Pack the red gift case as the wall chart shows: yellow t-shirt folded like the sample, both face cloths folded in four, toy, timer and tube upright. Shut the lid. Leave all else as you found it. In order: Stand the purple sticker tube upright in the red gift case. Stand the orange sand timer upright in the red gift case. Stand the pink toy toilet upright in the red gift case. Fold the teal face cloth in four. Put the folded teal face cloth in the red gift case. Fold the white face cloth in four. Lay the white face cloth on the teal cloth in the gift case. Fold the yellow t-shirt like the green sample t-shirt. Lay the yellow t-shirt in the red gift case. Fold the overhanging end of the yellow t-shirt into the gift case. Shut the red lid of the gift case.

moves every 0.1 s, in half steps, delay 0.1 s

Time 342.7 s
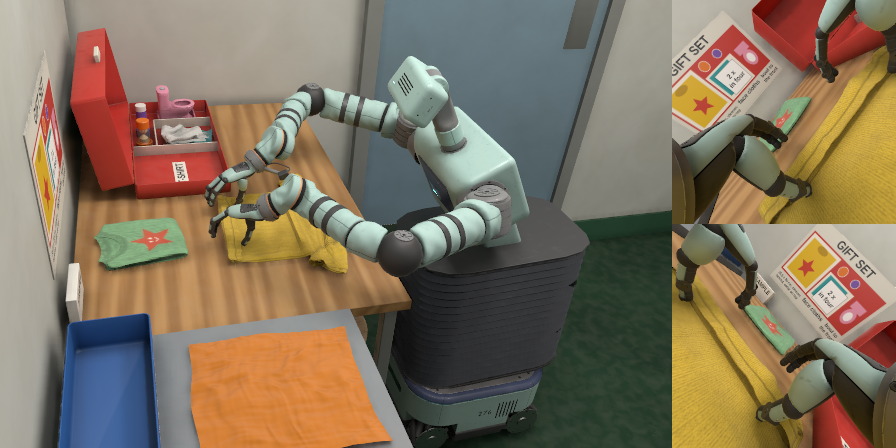C533 R444715598471594482420466451060t512503605i518576606m503575605e495679689 L453715562466594499594534502060t513496604i518424606m503424605e546684514

R477496494 L480496494
R477496494 L480496494
R476496493 L479496493
R476496493 L477494494
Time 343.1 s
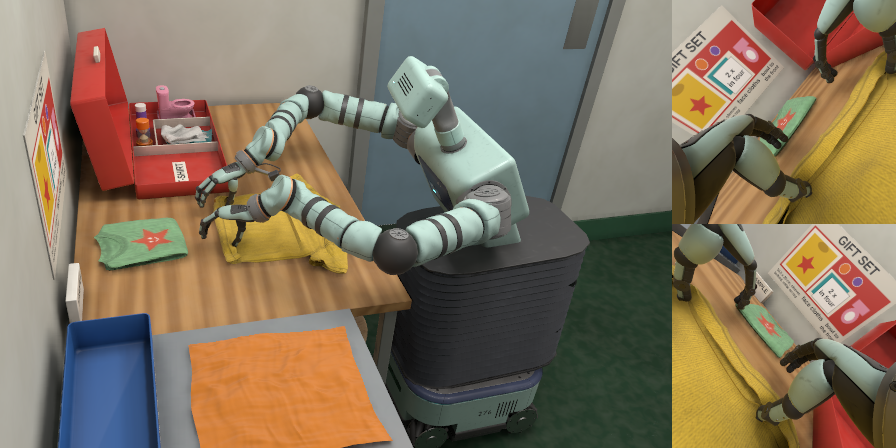C533 R438715596471594482419466451060t512503605i518576606m503575605e495679686 L447715560466594499594534502060t513497604i518424606m503424605e544684516

R476496493 L476494493
R476494493 L476494493
R474494492 L474496492
R472494492 L473496490
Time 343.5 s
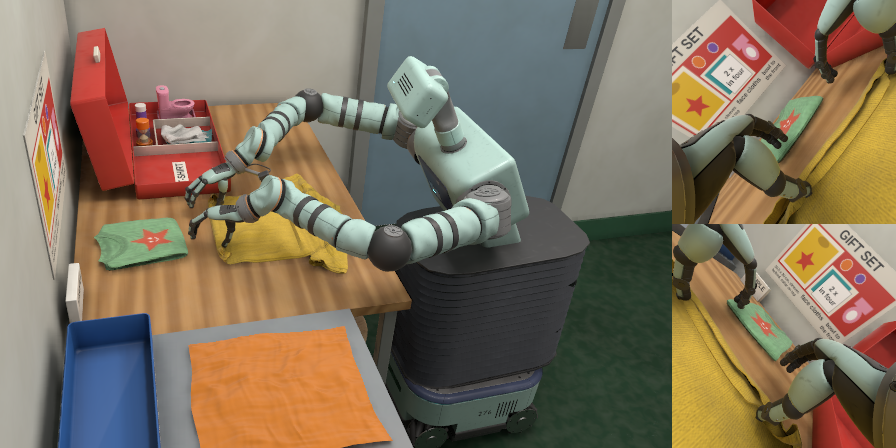C533 R432714595471594482420466451060t512503605i518576606m503575605e494680682 L441714559466594499594534502060t513497604i518424606m503424605e542684520

R472494492e498500467 L473494493
R476494493 L482494496
R482492496 L490490496
R491482497 L499478499
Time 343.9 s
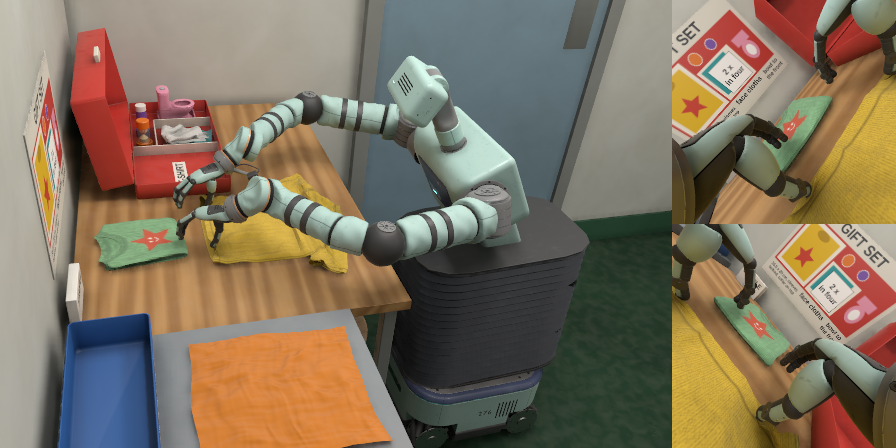C533 R426714593471594482419466451060t512503605i518576606m503575605e494680677 L436714557466594499594534502060t513497604i518424606m503424605e539684523

R501470499 L503464503
R509462503 L509458503
R516460504 L518464504
R535468510 L537472511e513484484
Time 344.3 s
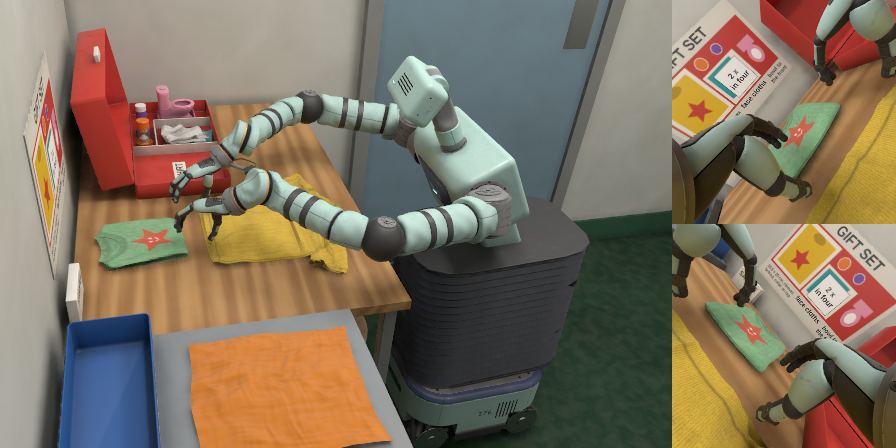C533 R426708593471594482420466451060t512503605i518576606m503575605e495676678 L436707557466594499594534502060t513497604i518424606m503424605e540681523

R552480515 L551480514e518484476
R550488515 L548488514
R537494511 L535494510
R520496506 L520498506
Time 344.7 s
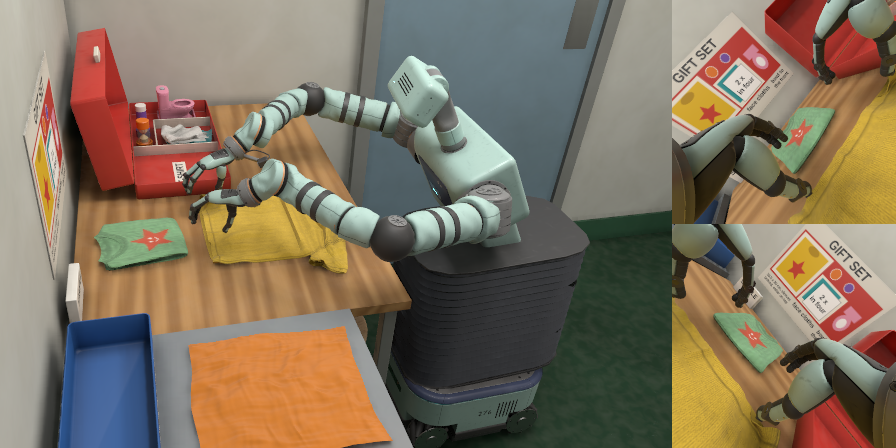C533 R435704595470594482420465452060t512503605i518576606m503575605e495674684 L446704560465594499594535502060t513497604i518424606m503424605e544678517

hold
hold
hold
R514494506503496497500i500499500 L513494504500504497500i500501500m500501500
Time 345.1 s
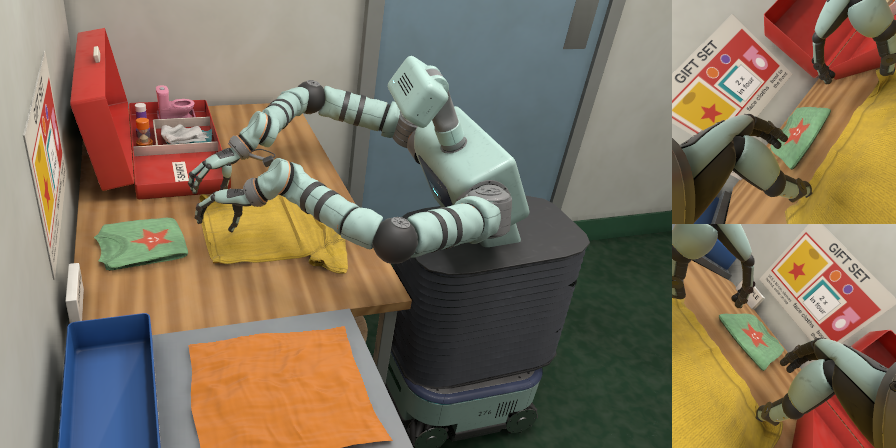C533 R436704596471594482420466452060t512503605i518576606m503575605e495674685 L447704560466594499594534502060t513497604i518424606m503424605e545678517

R528494511504490496500t500503500m500499500 L527492507497508494500t500496500i499500500
R545490517507484493500t500500499m500498500 L548490511496514490500t500491500i500503500m500503500
R561488524510480490500t501500500m500499500 L564488515497522486500t500496500m500504500
R569488526513476487500t500505500i500496500m500497500e511480534 L571488517497526483500t500499500
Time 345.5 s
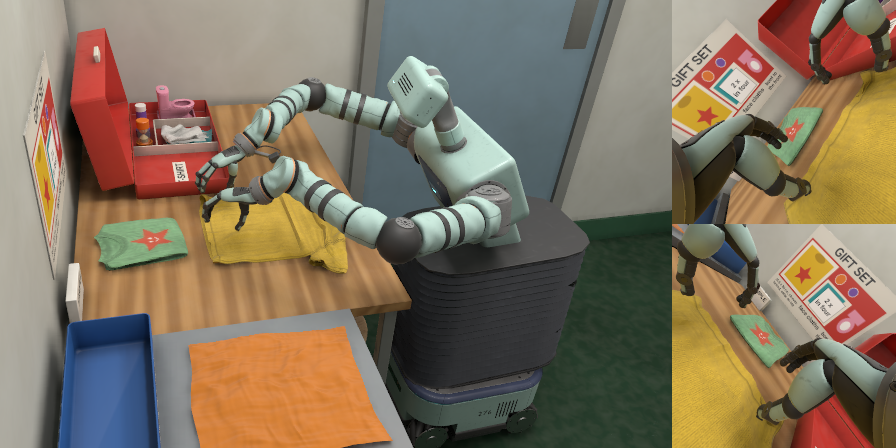C533 R443703598476596484423471443057t513505605i518575606m503574605e497672691 L454703562471596500596529493053t513492604i518426606m503426605e549676513

R569490526514474486500t500505500i500497500m500495500 L572488518496526482500t500499500i500503500m500504500
R568492525514472486500i500497500 L572490521496528482500t500499500i500503500
R567494524513472487500t500504500i500497500m500495500 L571494519497528480500t500497500i500503500m500504500
R567496521513474487500i500496500 L567494518497526480500i500503500
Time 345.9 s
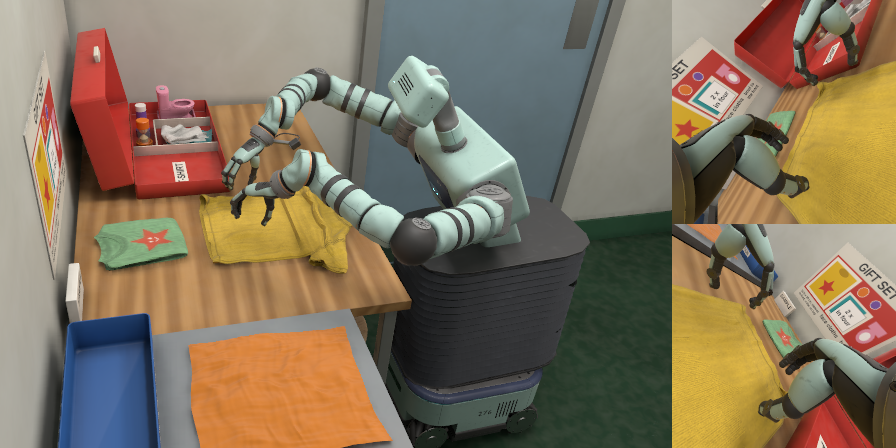C533 R459702604488599490434484427049t513509605i518572606m503570605e500668698 L470702566484599501595516473048t513491604i518429606m503430605e554673508

R565496519514474486500t500504500m500496500 L564494518496526482500t500497500i500503500m500503500
R562496519514472486500t500499500i500499500m500499500 L561496521496528482500i500504500
R561496518511472489500t500504500i500498500m500498500 L560496522497528483500t500497500i500502500m500502500
R559498517507470493500t500501500m500499500 L560498522499530490500t500499500i500502500
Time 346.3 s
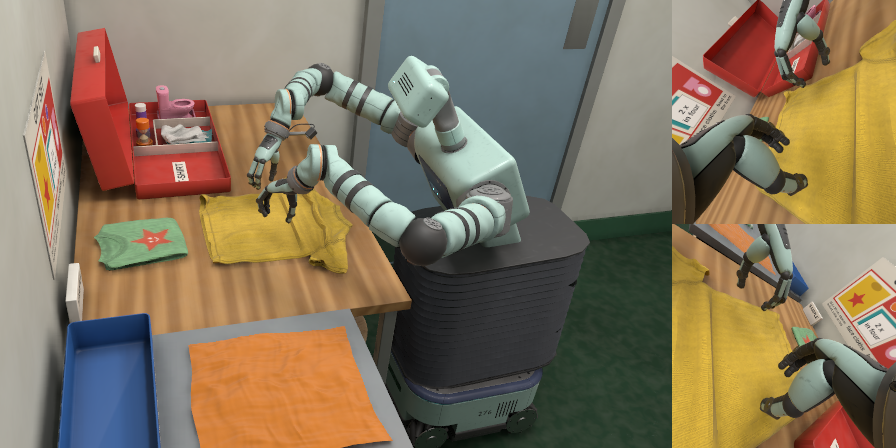C533 R473702609498600498449497414044t513511605i518568606m503566605e502666702 L484702570497600500589503454042t513488604i518433606m503434605e557671506

R562500514503468497500t500504500i500498500m500498500 L560500519500532497500t500497500i500503500m500502500
R562504514501468499500t499500500i500498500m500500499 L561502521501532499500t500501500i500501500m501500500
R561506512501468499500t500499500 L560506522501532499500t500501500e514508489
R559508511501468499500t500499500m500501500 L557508522500534500500t500501500m500499500e511506491
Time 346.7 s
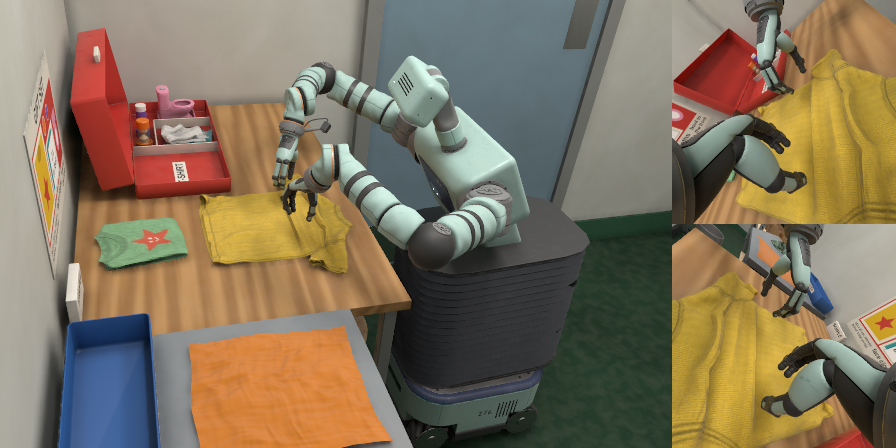C533 R486703612499600500471500404039t513514605i518566606m503565605e503668707 L497702574499600500576501434039t513486604i518435606m504435605e562672503

R559510511500468497500e504506513 L554510522499532499500
R554512511499468499500 L551512522500532497500
R551512511500468500500 L548512520501532499500
R545516508501468499500 L543516517501532499500
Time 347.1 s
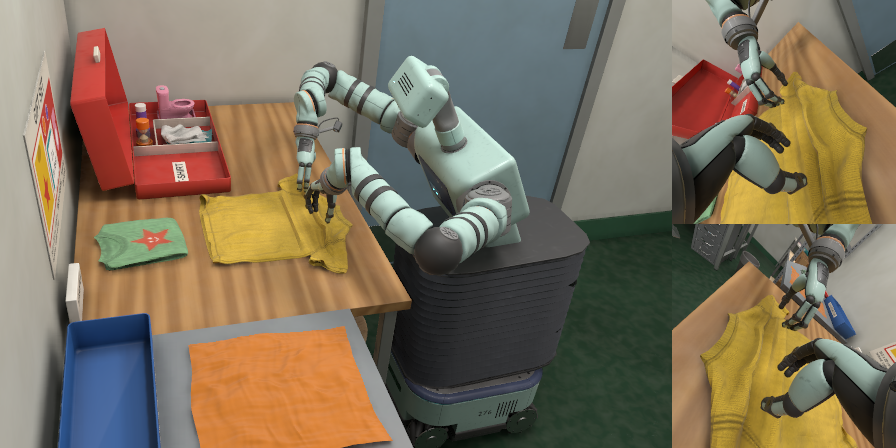C533 R498706614499600500495500400040t513513605i518566606m503566605e505669710 L509705579500600500557500418040t513487604i518434606m503434605e564674501

R538516507501468499500 L537516514500532500500
R531518508500474500500 L530516510500526500500
R527518507500482500500 L526518508500518500500
R521522504500490500500 L521524507
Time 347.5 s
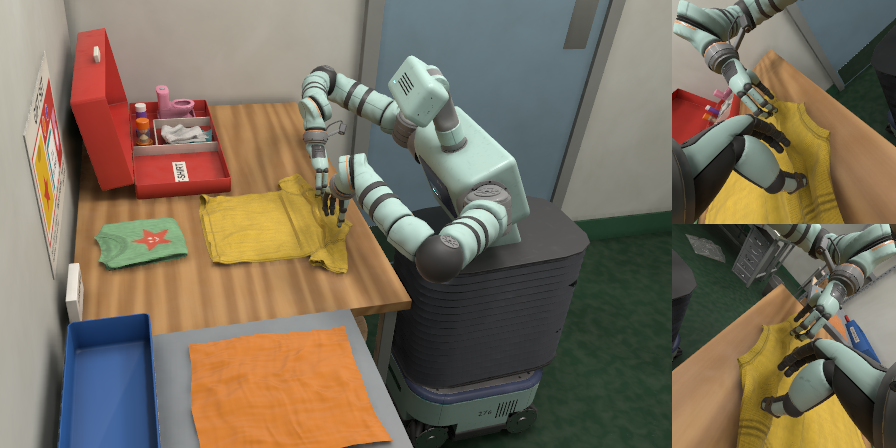C533 R506710616499600500517500401040t513513605i518566606m503566605e504673711 L516710582499600500538500408040t513487604i518434606m503434605e564677500

R516526504 L517528506
R511524503 L510524504
R506522503 L504520501
R503516500 L503516500
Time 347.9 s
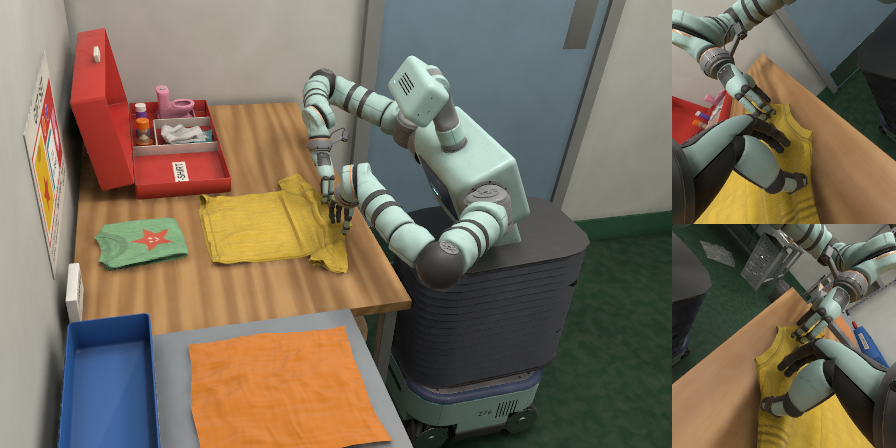C533 R509716616500600500519500402040t513513605i518566606m503566605e504675712 L519716583499600500537500407040t513487604i518434606m503434605e565680499

R503512500 L503512500
R501506501 L503508500
R501502501
L500502500
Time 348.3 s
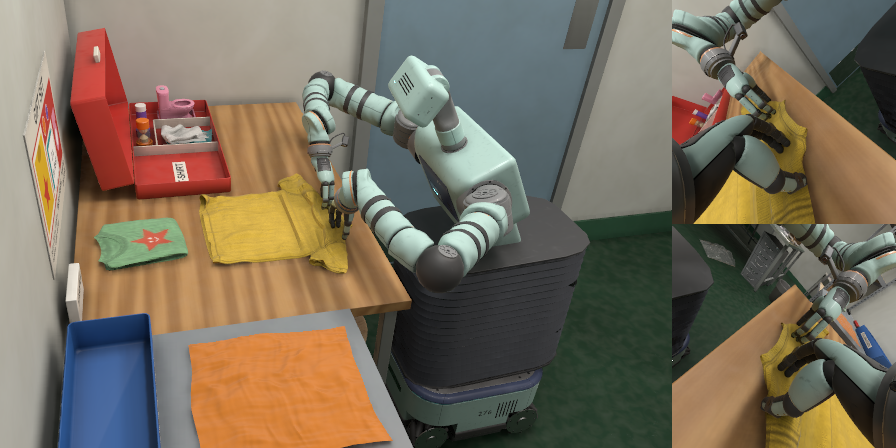C533 R509718616499600500519500402040t513513605i518566606m503566605e504676712 L519718583499600500537500407040t513487604i518434606m503434605e565681499

R501502501501500499500 L500502500i500500499
Ri500500499
hold
hold
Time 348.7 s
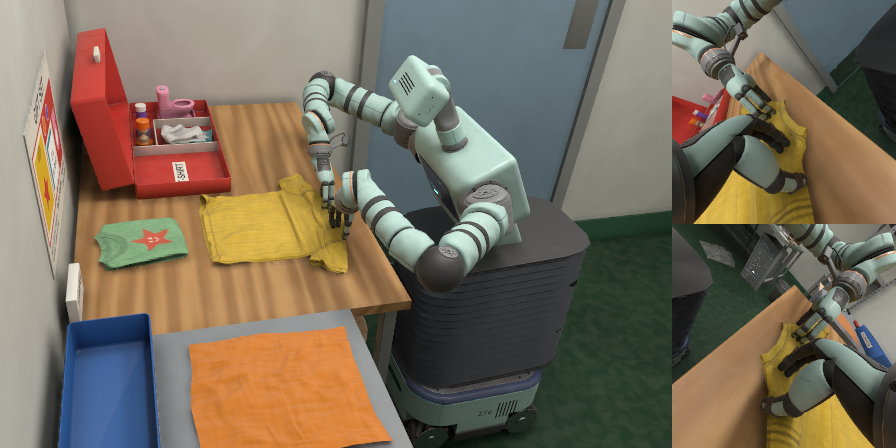C533 R509719617500600500519500402040t513513605i518566605m503566605e504677712 L519719583499600500537500407040t513487604i518434605m503434605e565681499

Rm500499500
hold
R504500501i500499501 L504500501i500500501
R509500503 L507500501
R513500504m501500501 L513500504
R517500506 L517502506i501501500
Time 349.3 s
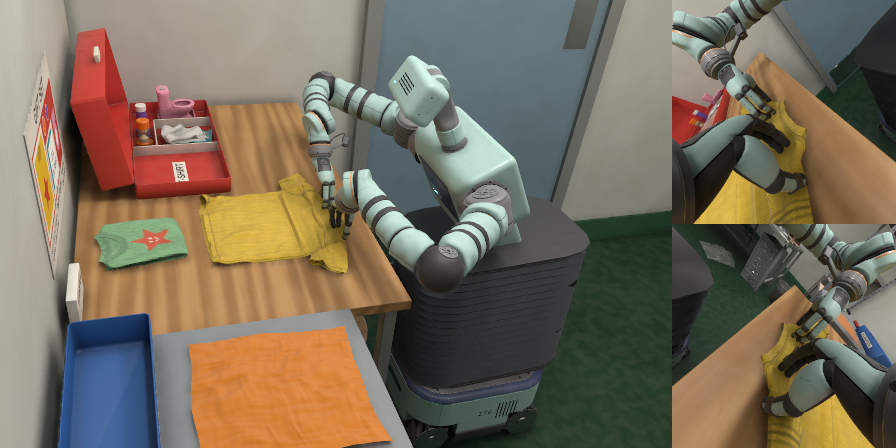C533 R510719617500600500519500402040t513513605i517565605m503565605e504676712 L520718583499600500537501407040t513487604i517434605m503434605e565681499

R521500507i501500500 L520502506499502499500
R521502507 L523500506m501500500
R520502506 L523500506
R521502507 L520502506
